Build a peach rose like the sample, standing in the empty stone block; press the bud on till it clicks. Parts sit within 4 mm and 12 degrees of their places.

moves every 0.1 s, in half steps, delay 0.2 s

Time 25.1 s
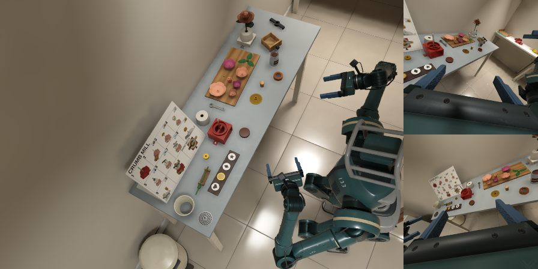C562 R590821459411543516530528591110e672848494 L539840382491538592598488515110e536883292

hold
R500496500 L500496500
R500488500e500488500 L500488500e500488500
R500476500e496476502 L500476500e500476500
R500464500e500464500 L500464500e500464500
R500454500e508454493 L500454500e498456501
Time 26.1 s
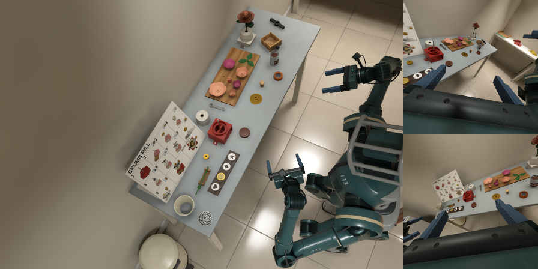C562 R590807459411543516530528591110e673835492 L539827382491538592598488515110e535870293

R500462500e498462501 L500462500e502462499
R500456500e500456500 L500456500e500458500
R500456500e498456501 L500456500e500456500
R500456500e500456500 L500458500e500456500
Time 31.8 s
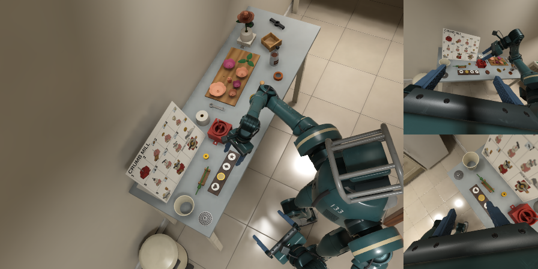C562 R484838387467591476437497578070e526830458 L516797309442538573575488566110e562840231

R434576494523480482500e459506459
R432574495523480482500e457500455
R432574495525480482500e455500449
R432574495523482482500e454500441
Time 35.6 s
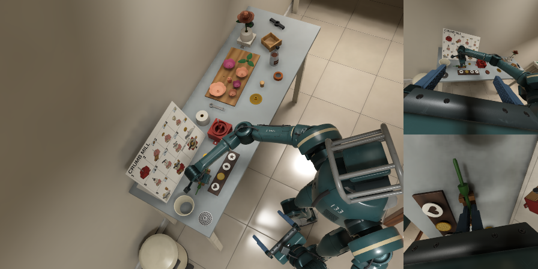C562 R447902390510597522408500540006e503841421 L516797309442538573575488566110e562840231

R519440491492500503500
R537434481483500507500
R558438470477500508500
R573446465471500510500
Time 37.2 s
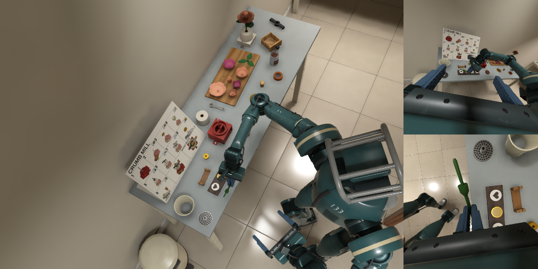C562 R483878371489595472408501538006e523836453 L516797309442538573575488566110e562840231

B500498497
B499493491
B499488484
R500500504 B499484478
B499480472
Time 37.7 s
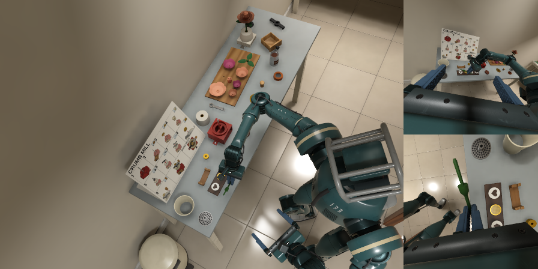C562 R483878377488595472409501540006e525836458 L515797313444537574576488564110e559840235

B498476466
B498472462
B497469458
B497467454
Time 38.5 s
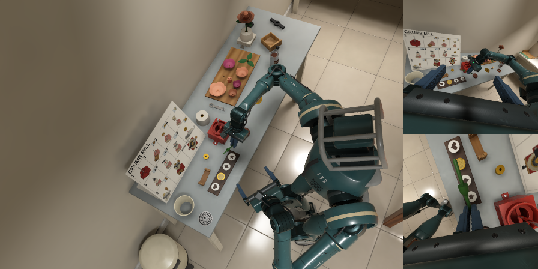C562 R490878430482595476421501561006e550836498 L505797360464538585589488544110e529840273

B496463448
B497464450
B497465452
B497467454
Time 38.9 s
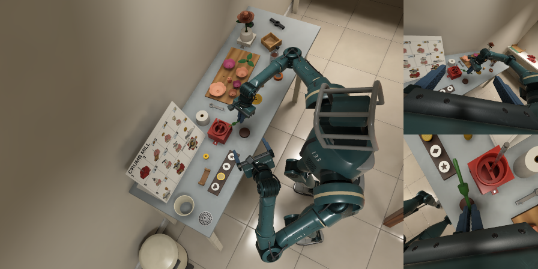C562 R501878462479595479431501573006e571836521 L506797392477538590595488529110e516840302

B497470457
B498473462
B498476467
B499480473
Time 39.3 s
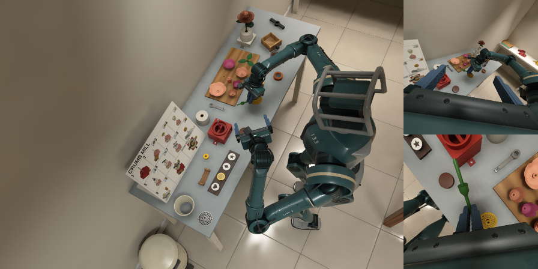C562 R515878488476595482441501581006e591836537 L510797417489538592598488517110e508840327

B499485479
B500490485
B500494491
hold
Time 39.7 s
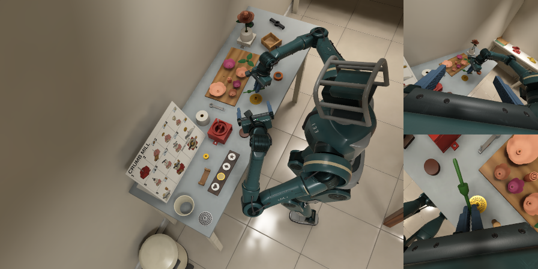C562 R522878500475595483447501585006e602836544 L513797430495538592599488510110e505840340

hold
hold
hold
hold
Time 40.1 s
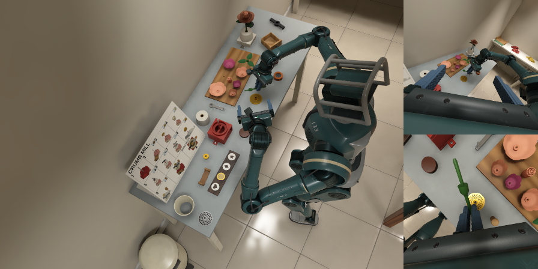C562 R523878501475595484447501585006e603836544 L513797431496538593599488509110e505840341

R484498493498500504500
R463494486495500510500
R439490477490500518500
R417486469484498524500
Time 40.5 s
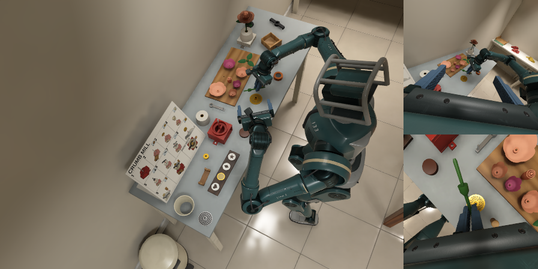C562 R519877500472594482447501585006e601837544 L513797431496538593599488510110e505840341

R401484463482498528500
R394482458481500530500
R393482456481500533500
R394482458479500534500
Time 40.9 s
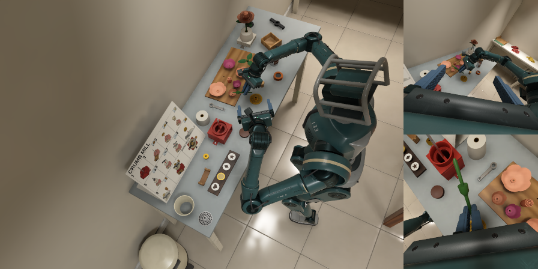C562 R500874492455584470447501585006e591842540 L513797431496538593599488510110e505840341

R399484459481500533500
R401484458481500533500
R405486458481498533500
R411490459481498533500
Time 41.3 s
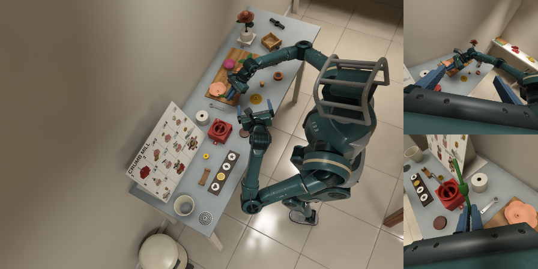C562 R477870483437566459446501584006e580850533 L513797431496538593599488510110e505840341

R424496460481500533500
R438502461481500533500
R461512463481500530500
R480520468482500528500
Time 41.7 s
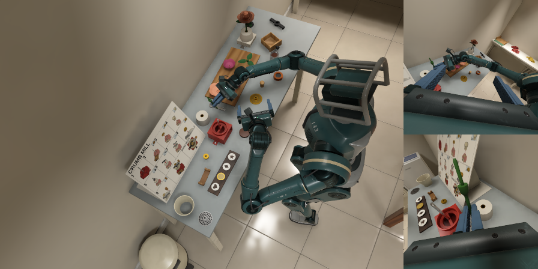C562 R461869474425543450445500583006e573857524 L513797431496538593599488510110e505840341

R491518478488500522500
R494512487492500514500
hold
R499502498
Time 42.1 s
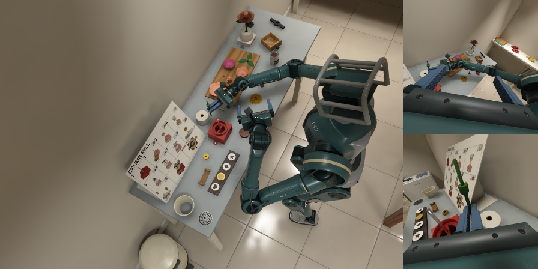C562 R458872469419525447445500583006e574865518 L513797431496538593599488509110e505840341

R500500500
hold
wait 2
R490500506
R477500512
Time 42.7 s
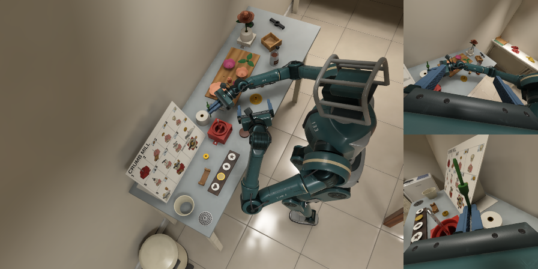C562 R458873469419524447445500583006e574866518 L513797431496538593599488509110e505840341

R461500517
R454502521
R456504520
R466508517
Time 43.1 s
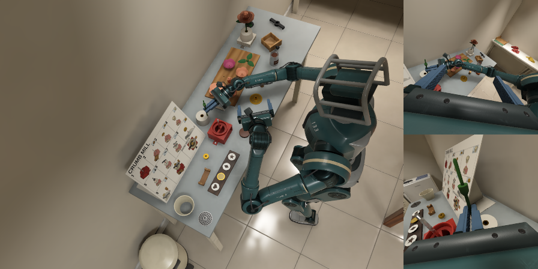C562 R450873472419524446445500583006e569865514 L513797431496538593599488510110e505840341

R480514510
R492518505
R498520501
R500518500
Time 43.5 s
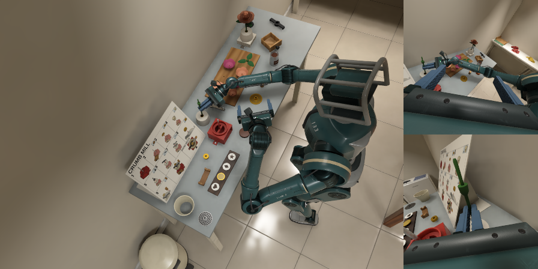C562 R445876474419524446445500583006e565864510 L513797431496538593599488510110e505840341

R500518500
R500520500
R501526502
R503532501
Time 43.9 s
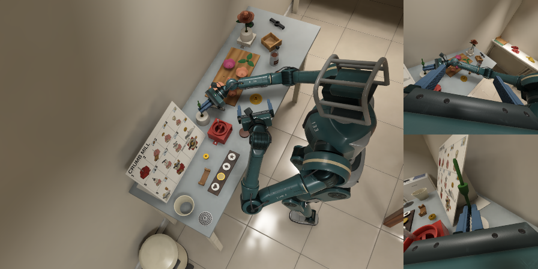C562 R445879474419523447445500583006e565866508 L513797431496538593599488509110e505840341

R502528499
R500526500
R500522500
R502516499
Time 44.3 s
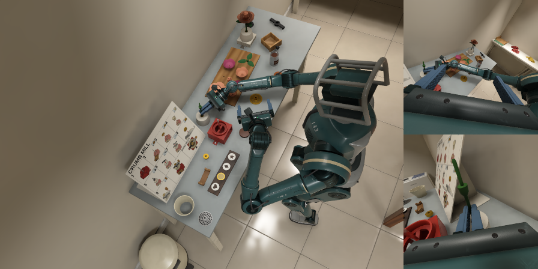C562 R445885474419524447445500583006e565868506 L513797431496538593599488509110e505840341

R502510499
hold
R502506499
hold
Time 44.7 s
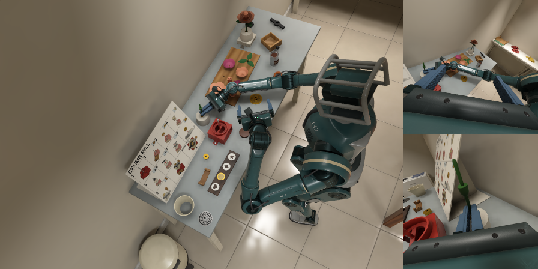C562 R445887474419524447445499584006e565869505 L513797431496538593599488509110e505840341

hold
R500500500500500500500
hold
hold
hold
R500500500500500500530
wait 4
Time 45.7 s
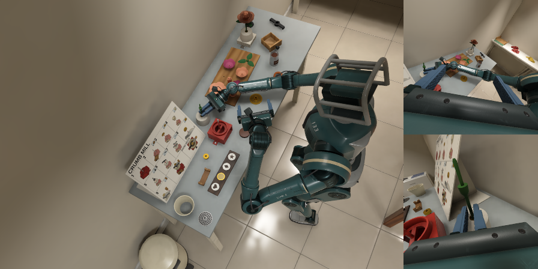C562 R445887474419524447445499584018e565869505 L513797431496538593599488509110e505840341

hold
R504498502
R515494509499500498500
R528484518501500497500
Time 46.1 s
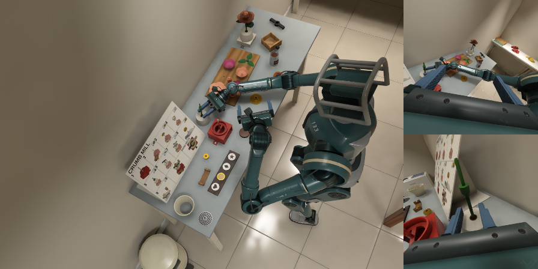C562 R445887474419524447445499584036e565869505 L513797431496538593599488509110e505840341

R536464524505500492500
R541442524508502486528
R535426518512506478500
R529424513515508472500
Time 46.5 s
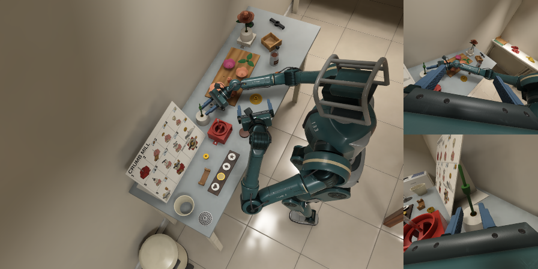C562 R451882479420528448445500584036e571864517 L513797431496538593599488509110e505840341

R524428511516508469500
R524436511514508470500
R521446511514508473500
R520456509511506476500
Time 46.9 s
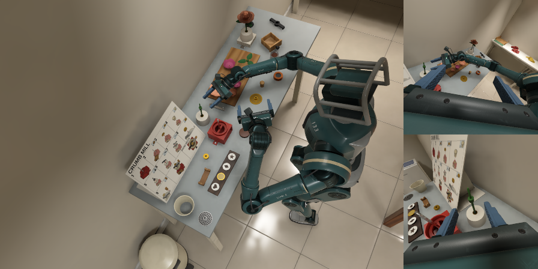C562 R458866481425550456450500587064e570849527 L513797431496538593599488509110e505840341

R513470506508504483500
R508482505505502490500
R503492501
hold
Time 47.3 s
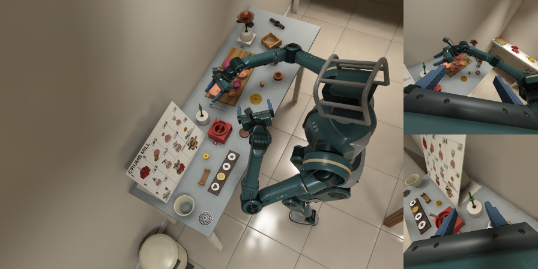C562 R461858483432564464454500589064e567841528 L513797431496538593599488509110e505840341

R500500500500500500500
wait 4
R508502514500502500500
R521504529500504500500
R534506552500506500500
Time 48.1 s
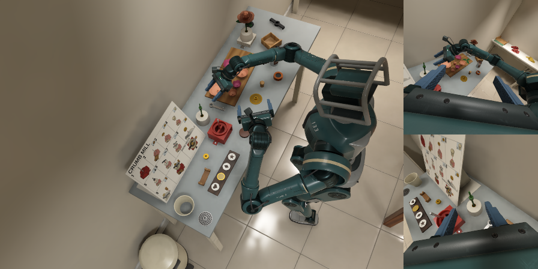C562 R462857483433565465454500589064e568841529 L513797431496538593599488509110e505840341

R547508567500508500500
R555510581500510500500
R559514588499512498500
R562514591499512498500
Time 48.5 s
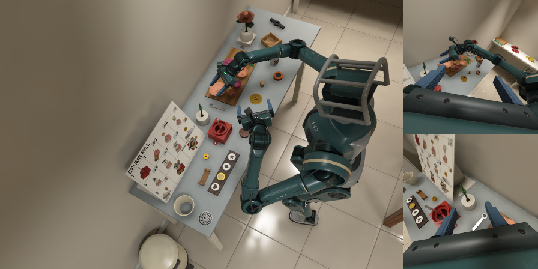C562 R470859496431565468459500591064e580841536 L513797431496538593599488509110e505840341

R562516591502512499500
R561518590502512499500
R561522590500512500500
R560524590500510500500
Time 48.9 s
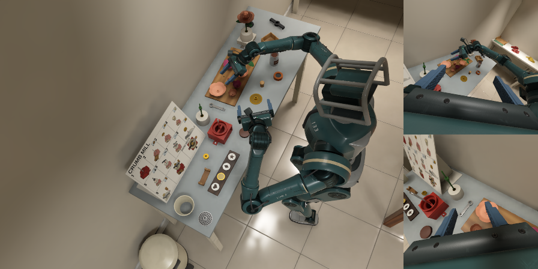C562 R483862515428565475467500595064e597839543 L513797431496538593599488509110e505840341

R560526590500510500500
R559530588501512497500
R558534586501512497500
R557540584500510500500
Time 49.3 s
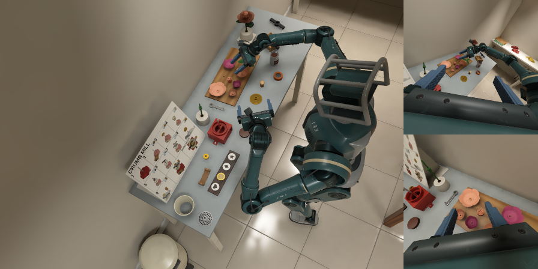C562 R494867532427565480474500597064e610836545 L513797431496538593599488509110e505840341

R557546584500510500500
R555552581502510499500
R551554579502510499500
R550552573502510499500
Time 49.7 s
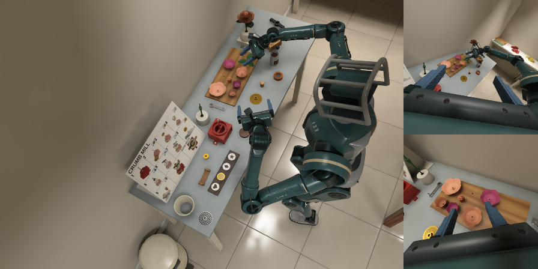C562 R508876552426566487483501599064e623829545 L513797431496538593599488509110e505840341

R545546564500510500500
R532534548
R521522529500504500500
R508510514
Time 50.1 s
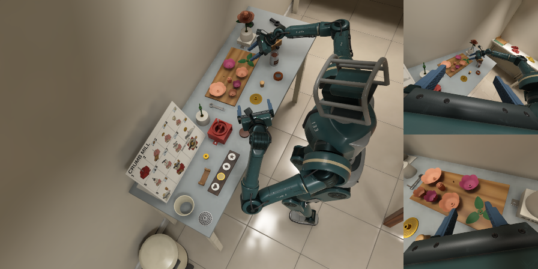C562 R518887567425566492490500599064e626828545 L513797431496538593599488509110e505840341

R503504505
hold
hold
hold
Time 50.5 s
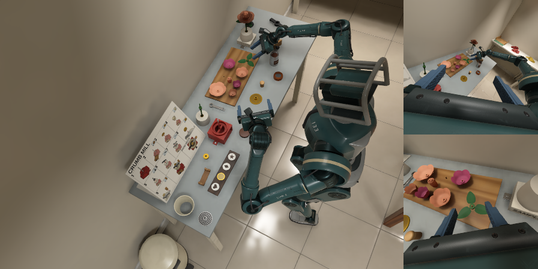C562 R520889570425566493491500600064e626829545 L513797431496538593599488509110e505840341

R487502498500500500480
R472506496
R455512495
R444516493499502498500
R442522494
